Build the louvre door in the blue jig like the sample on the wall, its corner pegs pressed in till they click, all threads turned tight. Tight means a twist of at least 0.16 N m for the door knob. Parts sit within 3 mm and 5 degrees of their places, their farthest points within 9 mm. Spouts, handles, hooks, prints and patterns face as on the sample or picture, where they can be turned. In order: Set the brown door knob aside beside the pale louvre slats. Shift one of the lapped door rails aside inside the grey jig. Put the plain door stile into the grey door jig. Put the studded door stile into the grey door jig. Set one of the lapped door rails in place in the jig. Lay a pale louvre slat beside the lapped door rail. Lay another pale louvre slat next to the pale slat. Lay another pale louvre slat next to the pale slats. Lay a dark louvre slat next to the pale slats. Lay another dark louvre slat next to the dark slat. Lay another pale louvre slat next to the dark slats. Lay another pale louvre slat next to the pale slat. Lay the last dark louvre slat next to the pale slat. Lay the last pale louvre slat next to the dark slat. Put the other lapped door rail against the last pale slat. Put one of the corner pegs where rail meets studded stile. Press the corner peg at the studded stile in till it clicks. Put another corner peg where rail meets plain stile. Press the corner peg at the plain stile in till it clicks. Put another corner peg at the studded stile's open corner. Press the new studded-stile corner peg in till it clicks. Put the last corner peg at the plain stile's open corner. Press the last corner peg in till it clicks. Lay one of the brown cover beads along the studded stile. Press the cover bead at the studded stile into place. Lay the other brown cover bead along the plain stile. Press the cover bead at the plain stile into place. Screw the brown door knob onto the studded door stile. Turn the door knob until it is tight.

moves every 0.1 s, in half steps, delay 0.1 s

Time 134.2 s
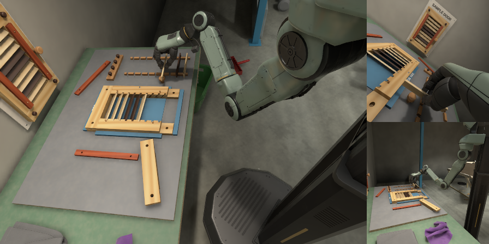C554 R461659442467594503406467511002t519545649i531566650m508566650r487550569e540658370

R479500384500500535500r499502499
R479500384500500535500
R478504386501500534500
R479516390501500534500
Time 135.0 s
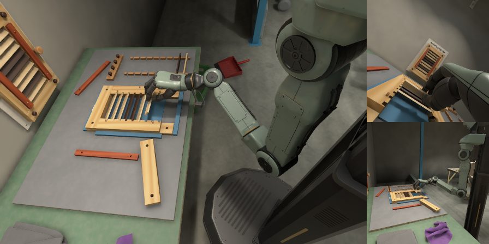C554 R451664400430571505429430511001t519545649i531566650m507566650r486552567e560664329

hold
hold
hold
R500508500499500501500
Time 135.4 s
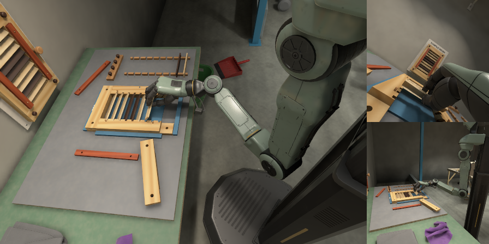C554 R451667399429571505430429511001t519545649i531566650m507566650r486552567e561664328

R499514501
R499510501497500500500
R500502503
R500502503503500500500
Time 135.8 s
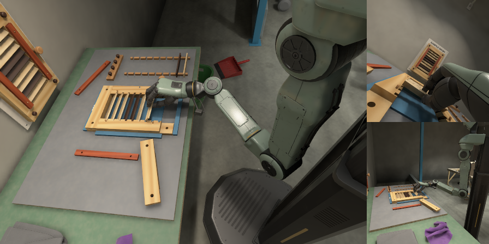C554 R451669399429570503431429512001t519545649i531566650m507566650r486552567e561664329

R500504500506500500500
R500506497507500499500
R500506497
R499506499504500502500
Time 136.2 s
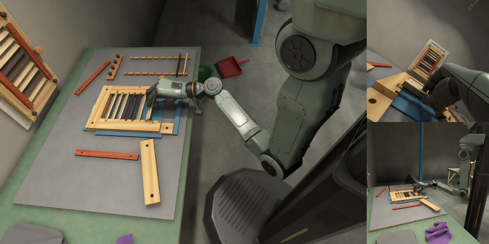C554 R451670400429570506430429509001t519545649i531566650m507566650r486552567e561664328

R494510500503500503500
R490514501500500506500
R487514501500500508500
R487514501
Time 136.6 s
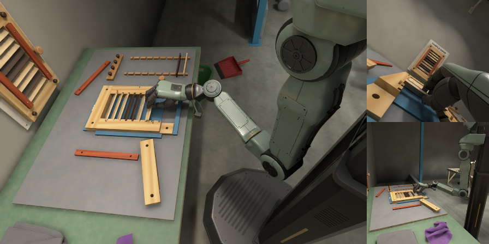C554 R449672400427568507433426509001t519545649i531566650m507566650r486552567e561664328

R487512501
hold
R497502500
hold
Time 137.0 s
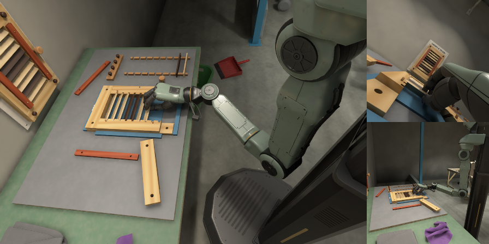C554 R447674400426567507434425509001t519545649i531566650m507566650r486552567e561664329

hold
R501498501t501508498i499496499m500496498
R501496501t500503499i500499499m500499499
Rt500499500i500501500m500501500
R501496499
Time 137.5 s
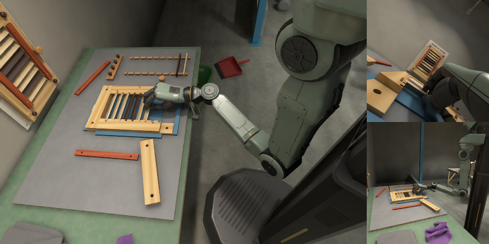C554 R447674400426567507434425509003t519544649i531566650m508567650r486552567e561664329

R501494499t500499500i500501500m500501500
R503492500i500501500m500501500
R507476499t500498500i500503500m500503500
R513460499t500496499i500505500m500505500r500498503
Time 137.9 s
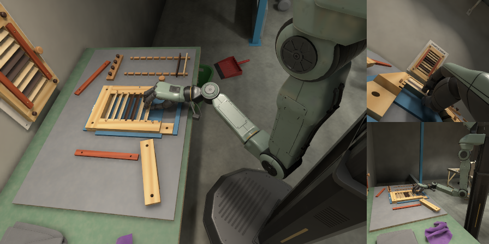C554 R448671400426567507434426509009t519540650i531568650m508568650r486552567e561664329

R514454498t501498499r500499506
R514460498t501499499r500499506
R507478499t500501500r501499507
Rr501499506
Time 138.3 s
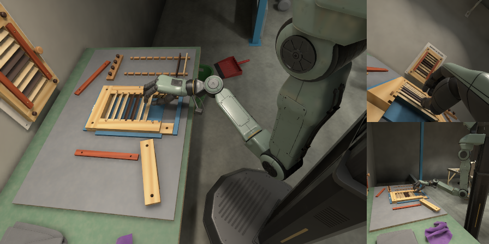C554 R451663399426567507434426509014t520539648i531572650m508573650r486550574e561664328

R500500500r501498505
Rr500499503
hold
hold
Rm501500500 B496500497
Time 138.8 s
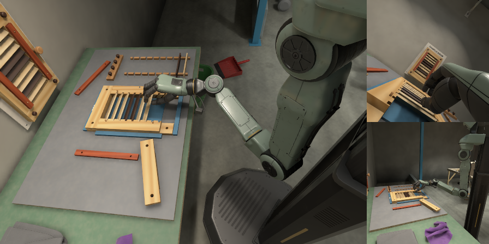C554 R451663399426567507434425509013t519540649i531572650m508573650r487549579e561664328

B486500488
B472501475
B460501465
R506494497 B454502461
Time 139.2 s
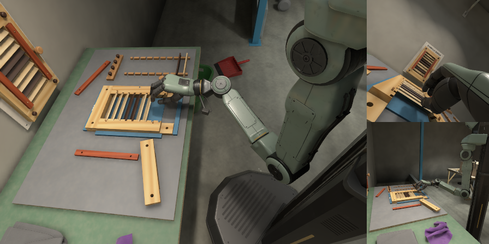C554 R464663400426567512434426513013t519540649i531572650m509572650r487549579e569664321

B455502461
B462501467
B472501478
B487500488
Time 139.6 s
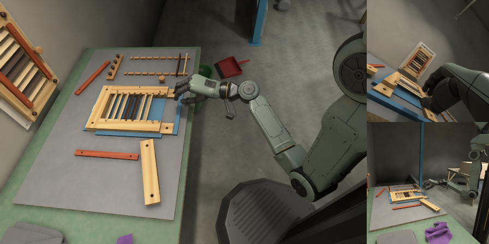C554 R485663398428566519436425519013t519540649i531572650m509572650r487549579e581664309

R497502500
hold
hold
hold
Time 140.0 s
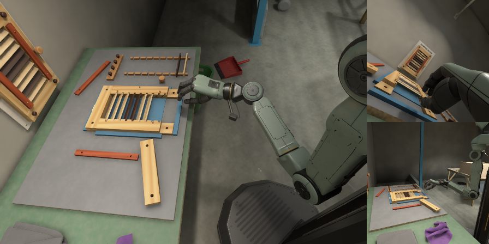C554 R485663398428567520436426520013t519540649i531572650m509572650r487549579e582664309

hold
hold
hold
R496490522499498493500
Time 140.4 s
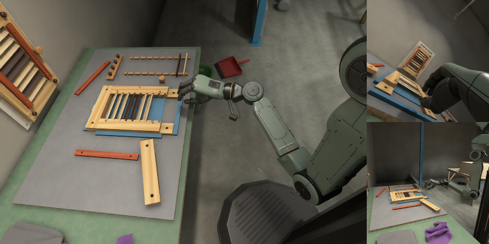C554 R485663398428567520436425520013t519540649i531572650m509572650r487549579e582664309

R493480546498496486500
R491482570497496479500
R487490587494496473500
R485494594495494470500
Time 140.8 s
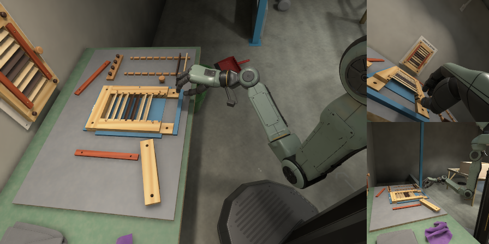C554 R483660412438577516425436519013t519540649i531572650m509572650r487549579e573664327

R486496596495494470500
R487498593495494470500
R487498593495494470500
R485498594496494469500
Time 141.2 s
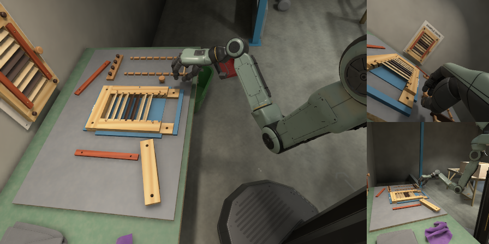C554 R481661433457590509412456517013t519540649i531572650m509572650r487549579e563657354

R484498593496494469500
R484498590496496471500
R485500588497496473500
R487506579497496476500
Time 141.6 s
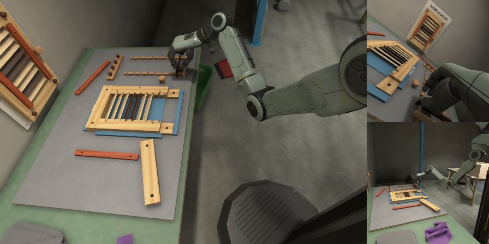C554 R478661453477597503404477515013t519540649i531572650m509572650r487549579e552643377

R488512570498496477500
R488516565498496480500
R492524551499496484500
R494536532501498489500
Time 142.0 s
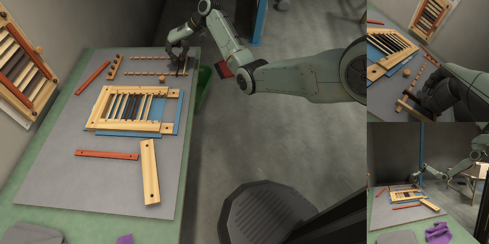C554 R477665466493600500401493511013t519540649i531572650m509572650r487549579e545628391

R498530515
hold
hold
R497512500
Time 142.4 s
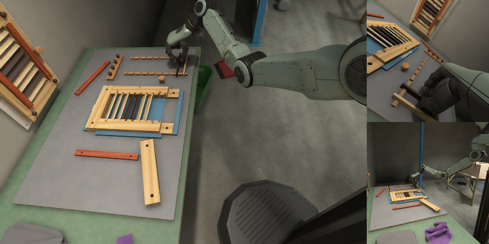C554 R477669468495600500401495511013t519540649i531572650m509572650r487549579e545626392

R494526500
R496530498
R499526499
R499514499
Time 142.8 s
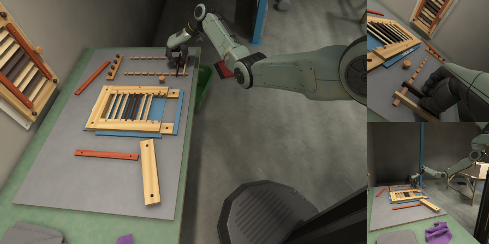C554 R476674468495600500401495511013t519540649i531572650m509572650r487549579e544627392

hold
R500502500
hold
Rt500501500i500497500m500497500
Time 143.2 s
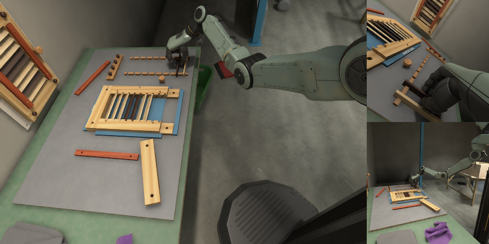C554 R476675468495600501401495511013t519540649i531572650m509572650r487549579e544627392

Rt500505500i500494500m500494500
hold
Rt500504500i500494499m500494499
Ri500494499m500494499
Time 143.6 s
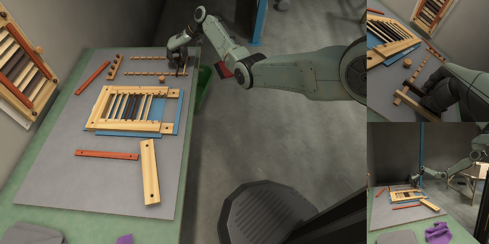C554 R476675468495600501401495511004t519544649i531567650m509567650r487549579e544627392

Rt501503499i499498499m499498499
Rt501508497i499498499m499498498r500500497
Rt501512496i499497499m499498498
R500496500i499496498m500497498r500500496
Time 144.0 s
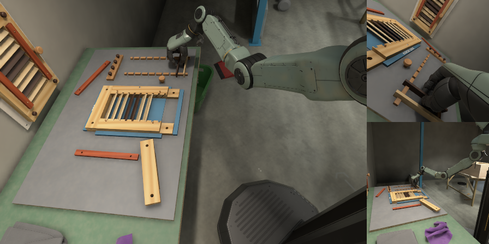C554 R476675468495600501401495511002t519545648i531566650m508566650r487549577e544627392

R500474500t501509497i499495498m500495498r500500497
R499450496501500501500r500500497
R494442473502500509500r500500497
R490444450501500516500r500501497
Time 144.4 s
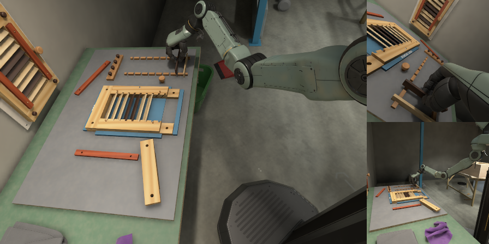C554 R475666466492600502401492511002t519545648i531566650m508566650r487549573e545629390

R485456430499500520500
R482474414500500524500r500501497
R478492401500500530500
R476496392500500533500m499496498r500501497
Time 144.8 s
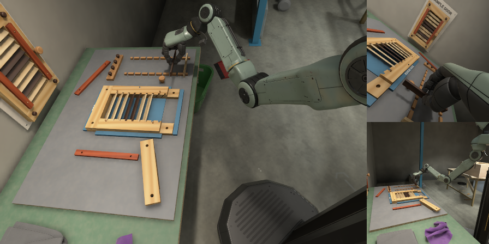C554 R471659448474597503404474512002t519545648i531566650m508566650r487550570e550643376

R476498390501500534500
R476498387501500534500
R475500385500500535500
R475500385500500535500
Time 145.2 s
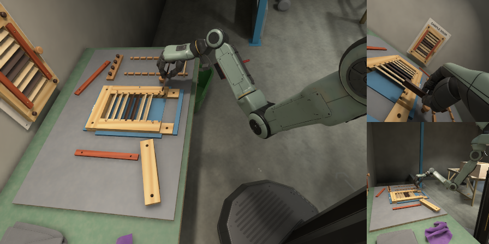C554 R464658424451587504414451512002t519545648i531566650m508566649r487551568e558657354

R475506388500500535500
R476518392501500534500
R481532410501500528500
R489544446500500518500
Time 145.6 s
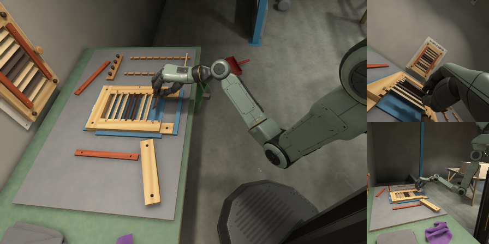C554 R459661401432573506428432511002t519545648i531566650m508566649r487551568e568663332

R495542480
R499524496
R499506499499498501500
hold
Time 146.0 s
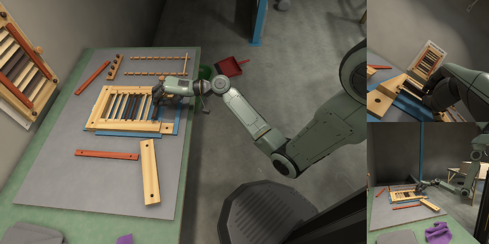C554 R458666399429570505430429511002t519545648i531566650m508566649r487551568e570664329

R500500500
R501504501
R499508501
R499510501500498500500
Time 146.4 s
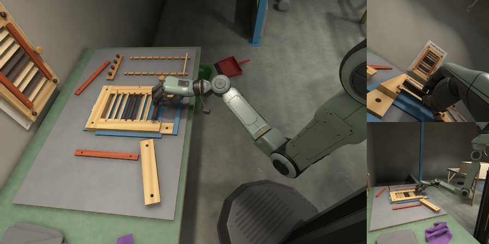C554 R458667399429570505430429511002t519545648i531566650m508566649r487551568e570664329

R500510500
R500510500
R501506501
R500504503
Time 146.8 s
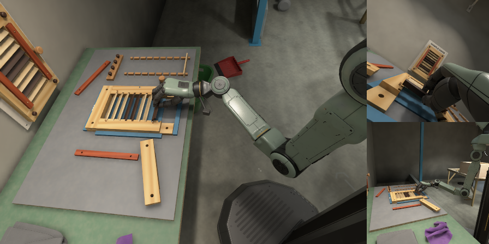C554 R458669399429570504430429510002t519545648i531566650m508566649r487551568e570664330

R501504501504500499500
R501504499507500499500
R500504497507500499500
R499506499
